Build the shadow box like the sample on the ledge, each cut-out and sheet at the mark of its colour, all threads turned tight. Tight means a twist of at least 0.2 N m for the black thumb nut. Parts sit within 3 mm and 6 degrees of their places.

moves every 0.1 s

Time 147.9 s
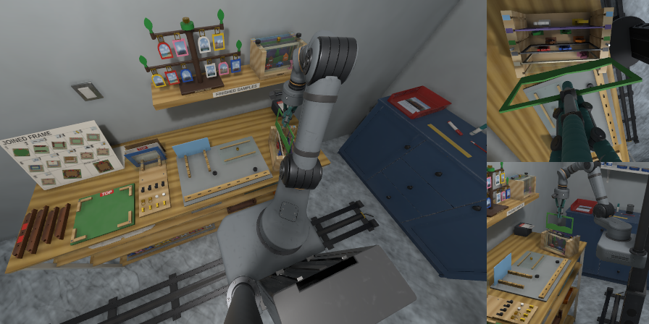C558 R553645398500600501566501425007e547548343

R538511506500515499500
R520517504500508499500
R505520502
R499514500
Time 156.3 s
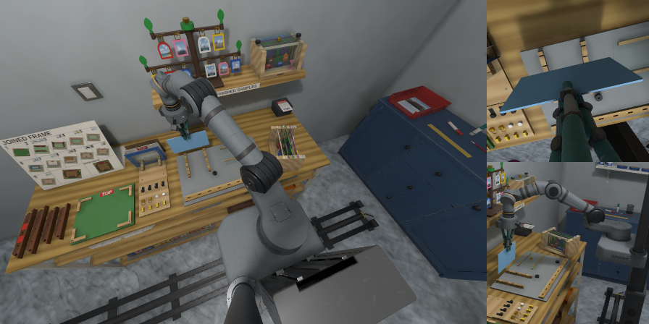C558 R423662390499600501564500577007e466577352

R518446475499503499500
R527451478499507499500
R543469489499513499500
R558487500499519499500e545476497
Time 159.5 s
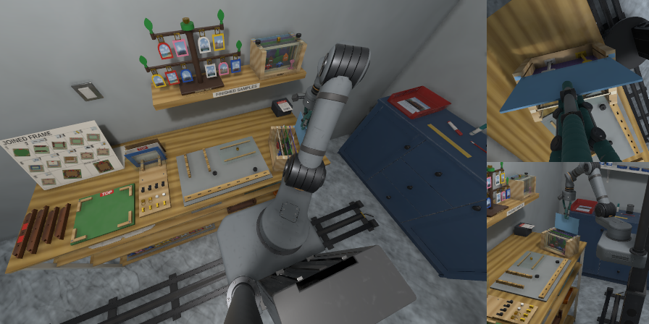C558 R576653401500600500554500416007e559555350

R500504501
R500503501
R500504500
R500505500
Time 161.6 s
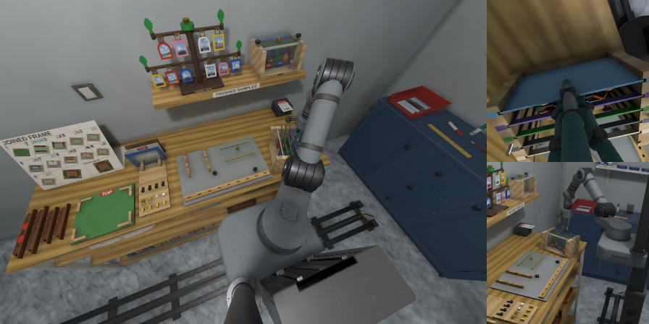C558 R576686401500600501554500416013e563568363

hold
R500500500
hold
hold
R500485500
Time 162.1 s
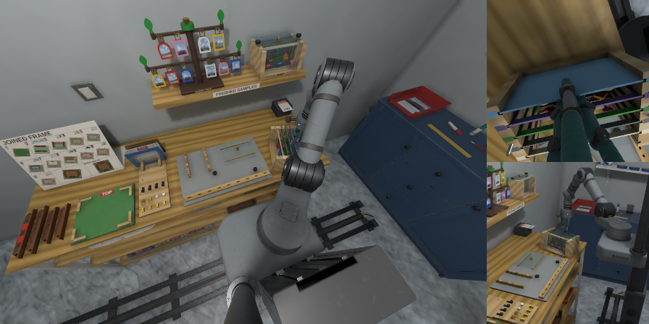C558 R576685401500600501554500416017e563568363

R498469500500498500500
R488459500500491500500e490478482
R474459501499483500514e483479483
R457474502499471500500
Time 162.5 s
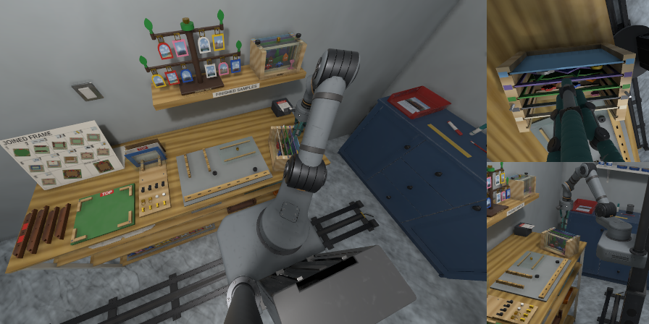C558 R568668402500600501569501427018e558559357

R443492504499462500500
R435501504499457500500
R435502504499456500500
R438502503500458500500
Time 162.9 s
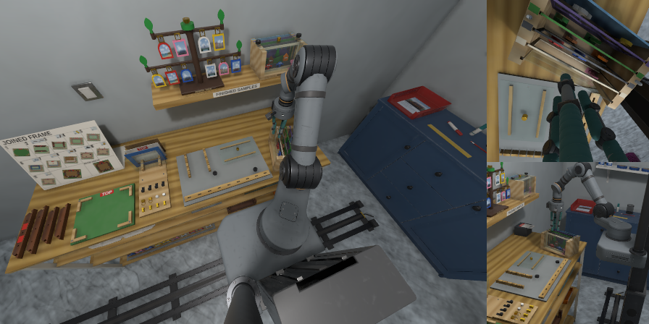C558 R541668403501600500599499483031e544557357

R437502503500458501500
R437502503499457501500
R437502504499457500500
R438503504500458500500
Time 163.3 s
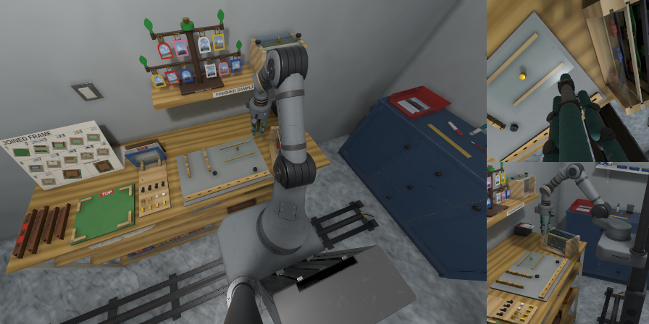C558 R514669404501600500589499546031e527559359

R439506503500459501500
R444517503500462501500
R450531503500466501500
R466546503500477501500
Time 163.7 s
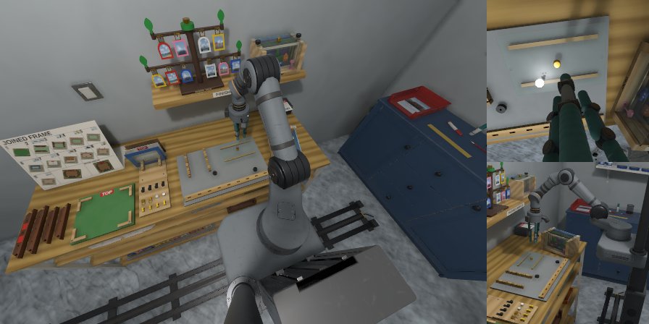C558 R491679405500600500552500585031e511566363

R482554502501488501500
R494548501501495501500
R500536500
R502520500
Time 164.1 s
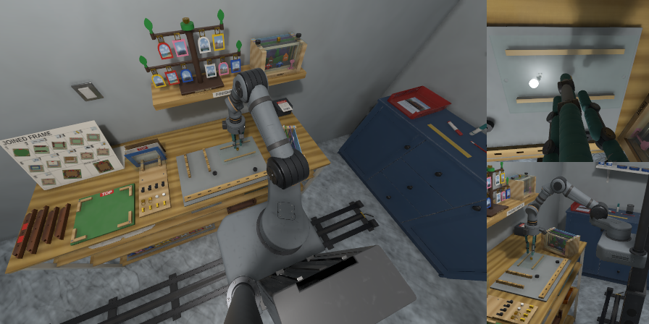C558 R488698405500600500546500589031e505579370

hold
R501500500
hold
R500502500
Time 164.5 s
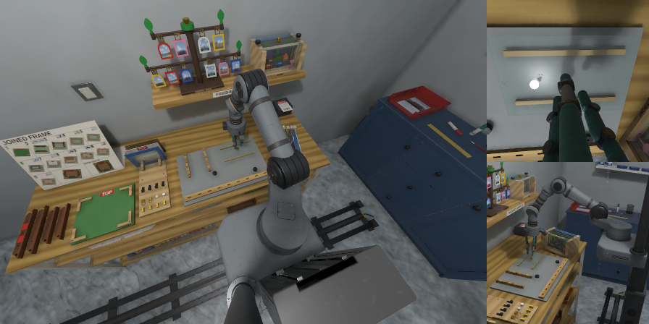C558 R488698405500600500546500589031e505580371

R500510500
R501518500
R501520500
R500518500
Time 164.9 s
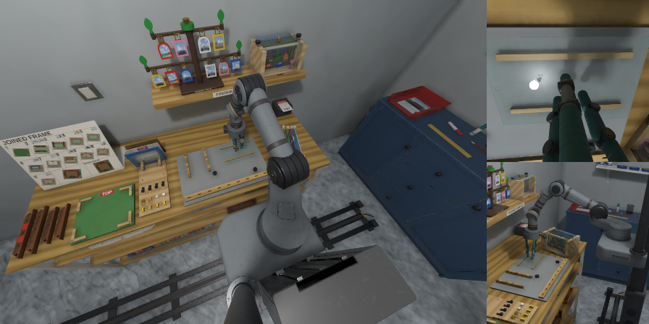C558 R488705405500600500546500589031e504584372

R500510500
hold
hold
R500500500500500501470
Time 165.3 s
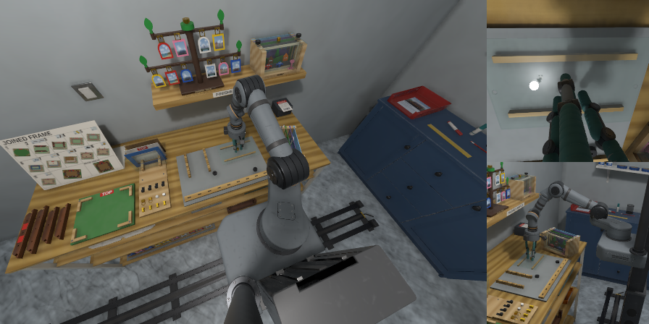C558 R488707405500600500546500589030e504586373

hold
R500500500500500500500
hold
R500500500
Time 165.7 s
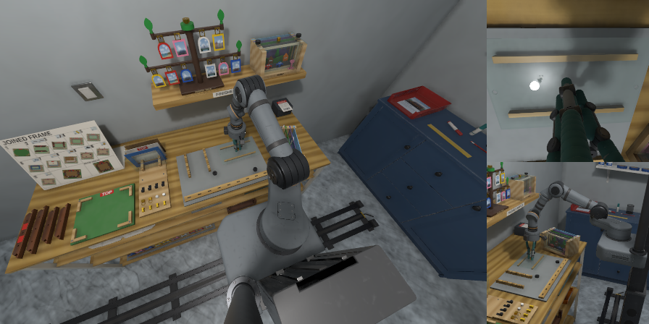C558 R488707405499600500546500589017e504586373

hold
hold
hold
R500488500
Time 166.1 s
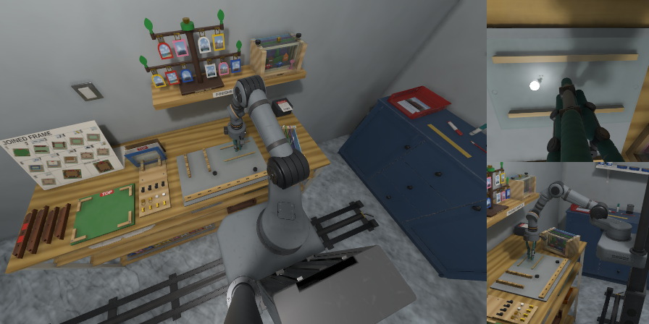C558 R488707405499600500546500589017e504586373

R500473500
R500456500
R500445499
R500439499
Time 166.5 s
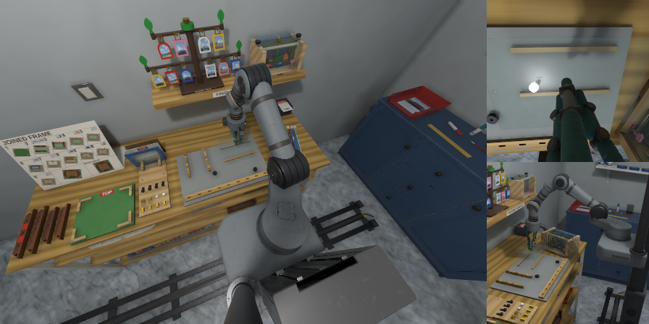C558 R488687405499600501546500589017e507574368

R503439500500502500500
R515448499499511500500
R530459498499522500500
R546477497499533500500e532485489
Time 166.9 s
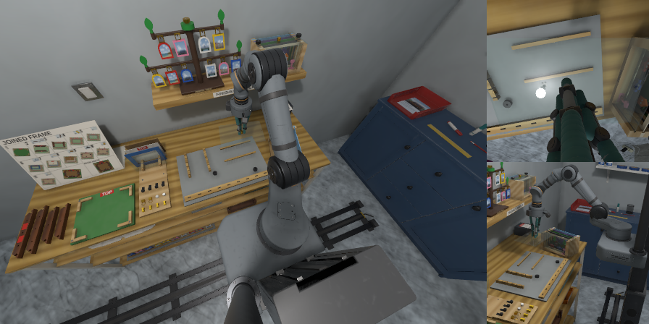C558 R497666404499600501565500576017e514561359

R556493496499541500500e536490493
R561500495499544500500e536492495
R560500495500544499500e535493495
R559500495500544499500e534495495
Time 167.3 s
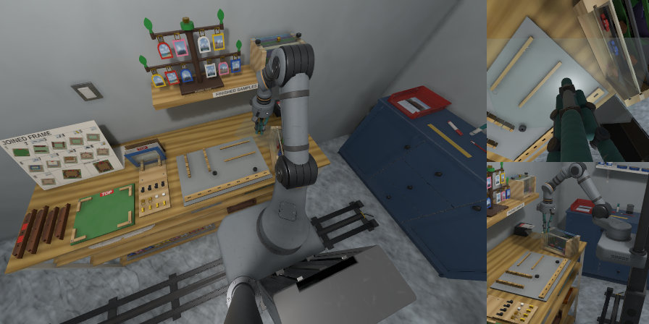C558 R523666402499600501598500520017e530557356

R560499495500544499500
R561499495500545500500
R558500495499544500500
R555502495499541499500
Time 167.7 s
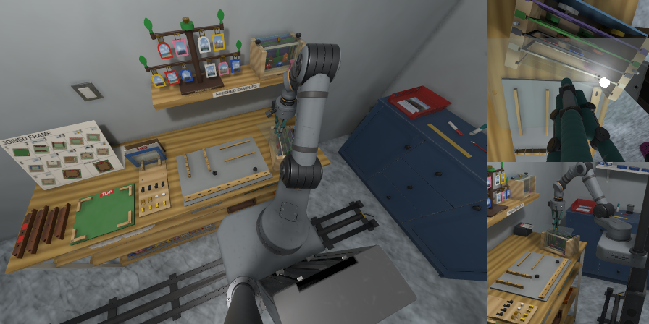C558 R549666401499600500589501454017e545555355

R549504496500536499500
R531511497501523499500
R514517498500511499500
R503512500
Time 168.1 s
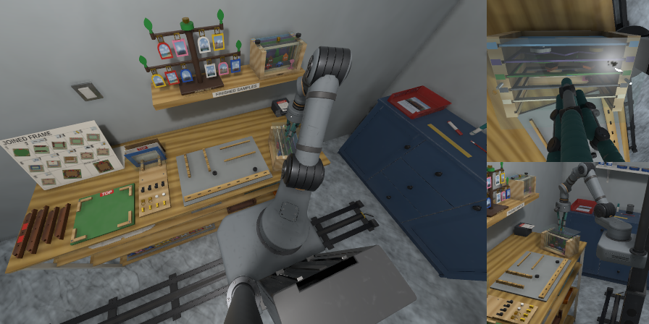C558 R561671400500600500571500429017e553558356

R499503501
hold
hold
R500501500501500500500
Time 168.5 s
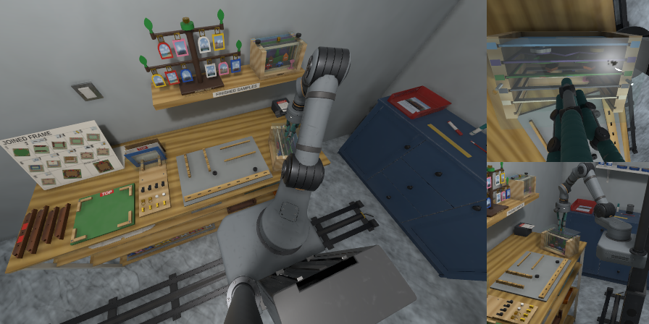C558 R561672400500600500571500430017e553558357

R500503501
R499505500
R499506500
R500508500
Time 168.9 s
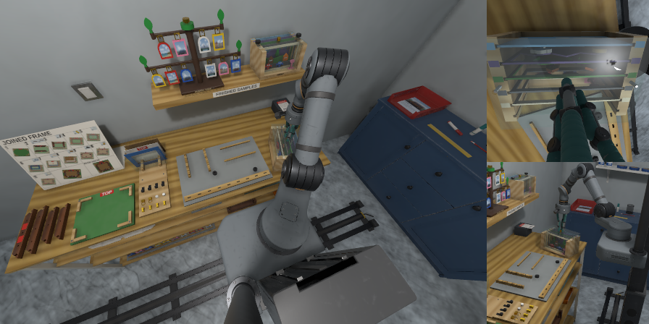C558 R560674400500600501571500430017e553559358

R500509499
R500509499
R500507500
hold
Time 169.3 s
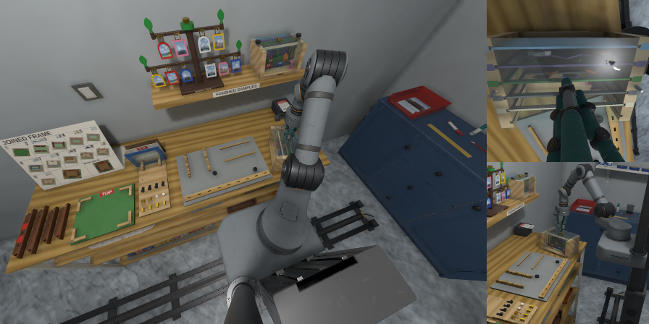C558 R560678400500600501571500430017e553561360

hold
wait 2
R500501500500500501511
hold
hold
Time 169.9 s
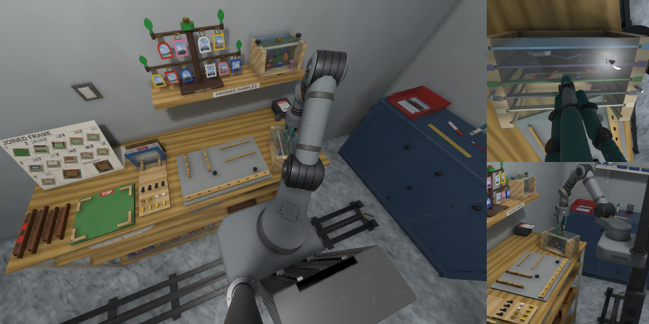C558 R560678400499600501571501430027e554561360

hold
R500500500
hold
R500493500
R500481500
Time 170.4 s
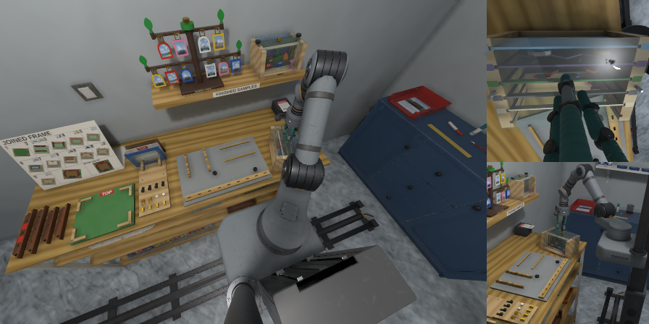C558 R560678400499600500571501430028e554561359

R493474496500493499512
R481475487500480499500
R470483480500468500500
R464492476500461500500
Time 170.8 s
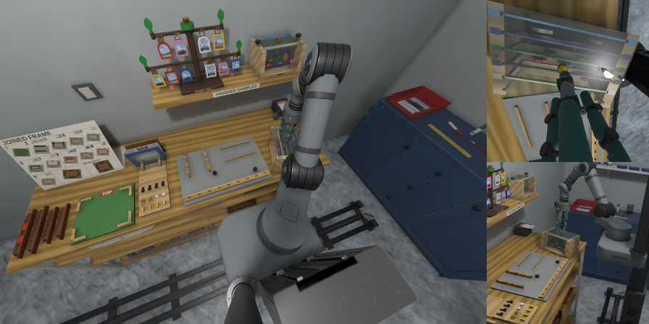C558 R553667395500600501587501452040e549553351

R461499475499458500500
R460501474499457500500
R460500474499457500500
R460500473499457500500
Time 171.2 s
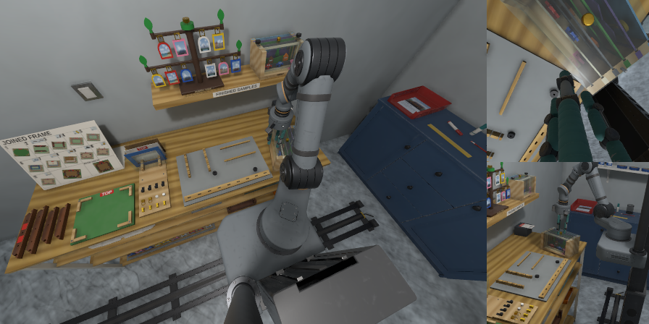C558 R536667384500600501599499514040e540548344

R461505474499458500500
R461513474499458500500
R465526477499463501500
R473542483499472501500
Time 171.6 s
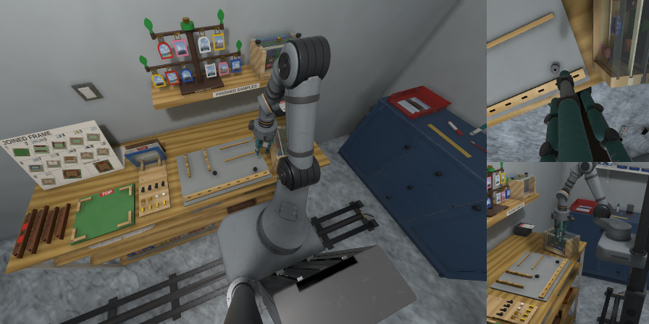C558 R520673373500600501572499569040e530548343

R484553489499482501500
R492558495499491501500e482541539
R498552499e488542533
R501541500e494536521
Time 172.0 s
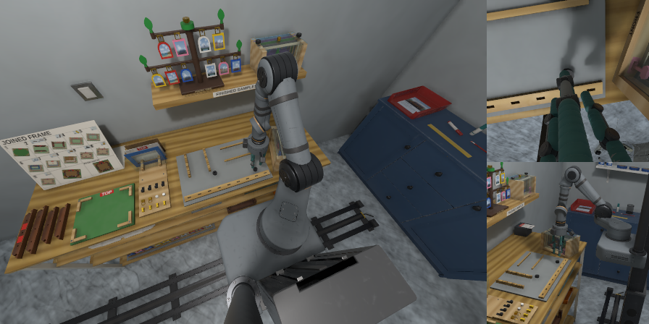C558 R515696369500600500558501581040e520564359

R501525501501501500500
R500510501
hold
hold
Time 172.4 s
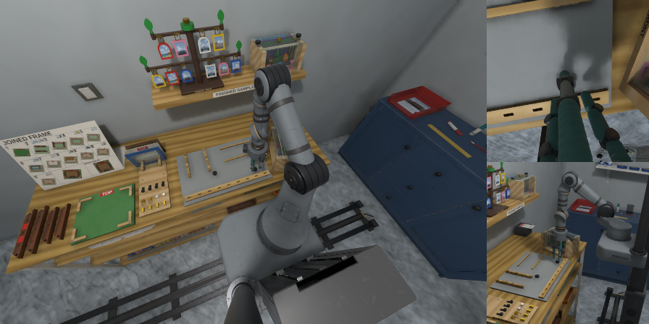C558 R515703369500600500559500581040e519571361

hold
hold
R501508500
R502516501
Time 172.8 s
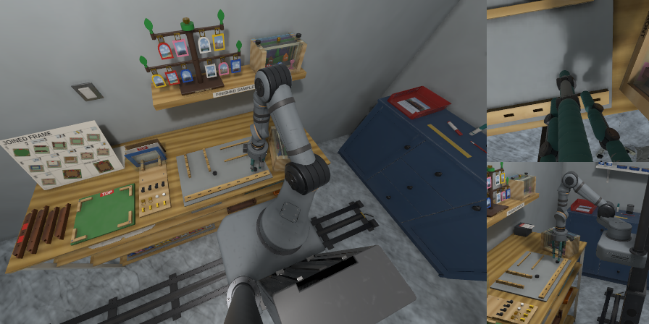C558 R515704369500600501559500581040e520572361

R502518501
R501515501
R500508500
hold
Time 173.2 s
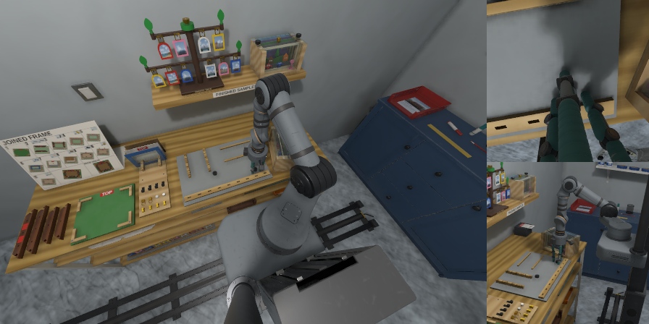C558 R516711370500600500559500581040e520579362

hold
R500500500500500500460
hold
hold
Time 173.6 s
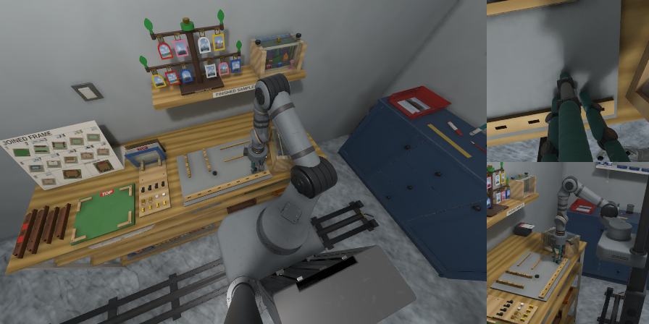C558 R516711370500600500559500581032e520579361

hold
hold
hold
hold
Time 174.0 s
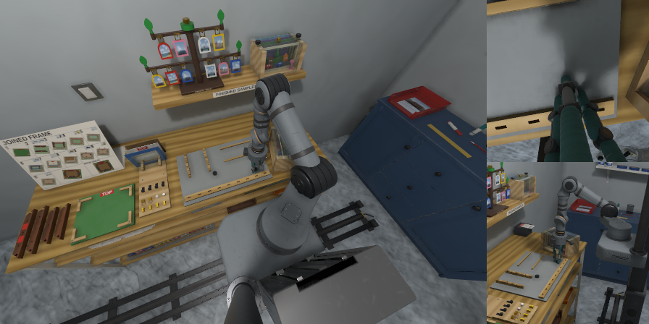C558 R516711370500600500559500581025e520579362

hold
R500484501
R500469501
R500467500
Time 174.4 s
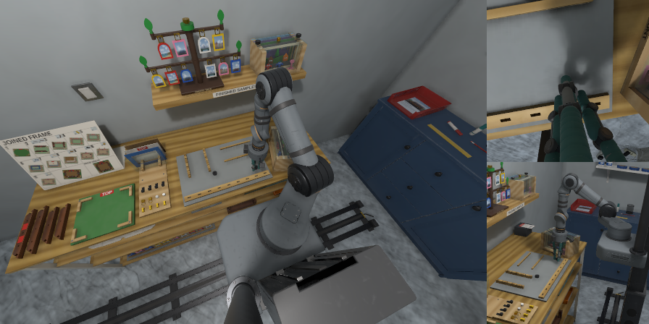C558 R516704370499600501559500581025e521572361

R500473499
R500476499
R499477499
R499475498
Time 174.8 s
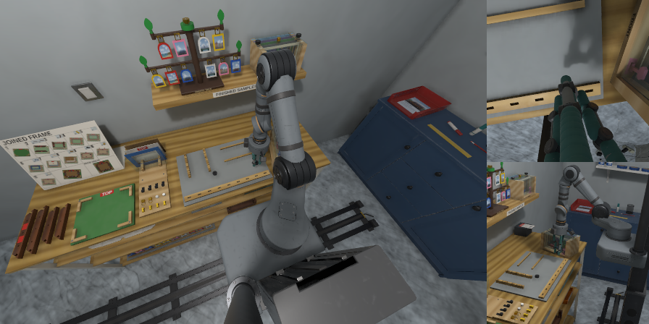C558 R516693370499600501559500581025e520560359

R504463503500496499500
R511451511500492499500
R522452525499484499500
R530464537499476500500
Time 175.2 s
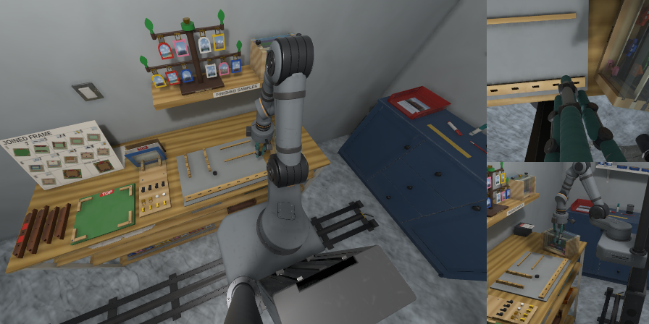C558 R520673376500600501548499588025e527549347

R535480547500470500500
R538492551500467500500
R540498552501466499500
R540500551501467499500
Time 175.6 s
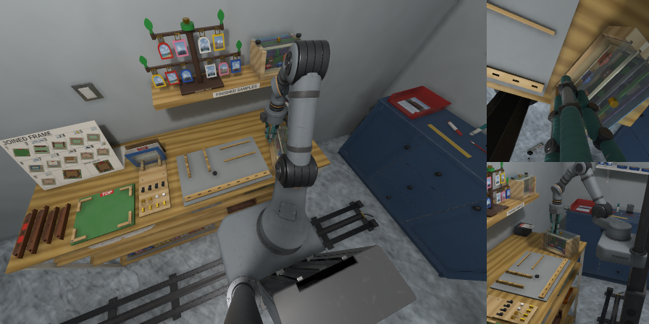C558 R535668396499600499503501600025e538554354

R540500552501466500500
R540501552501466500500
R539501551502467500500
R535502546502470500500
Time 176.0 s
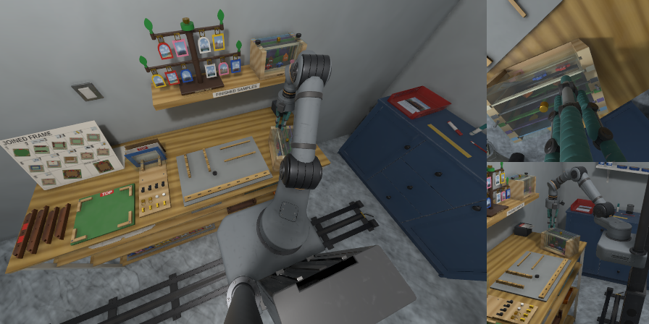C558 R552668418499600499454501589025e548568367

R525509533502478500500
R513517519502488499500
R505513508
R500504502
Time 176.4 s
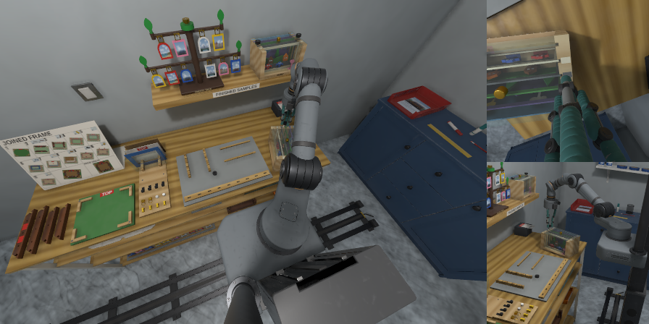C558 R560673428500600500436500577025e552579373

hold
R499500500500499500500
hold
hold
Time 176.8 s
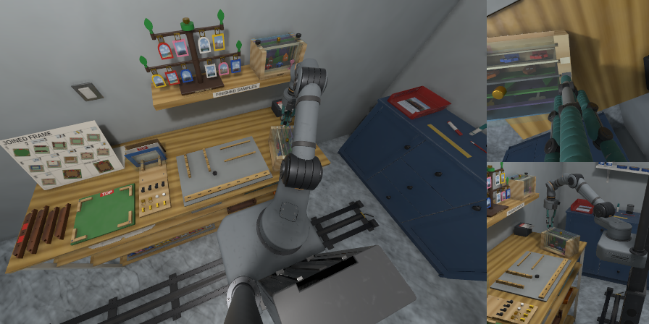C558 R560673428500600500436500576025e552579373

R498500500
R497500500
R498501500
R499502500
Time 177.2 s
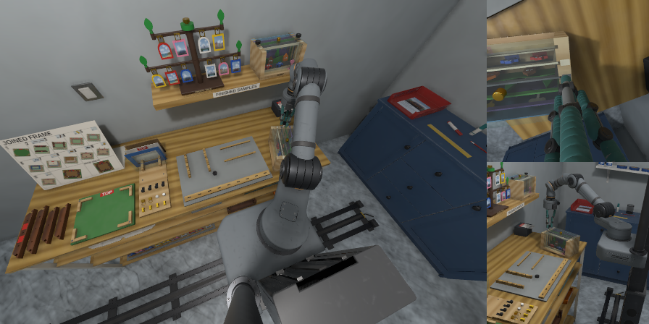C558 R559673428500600500436500576025e552579373

R500503500
R501504500
R501504500
R500504500
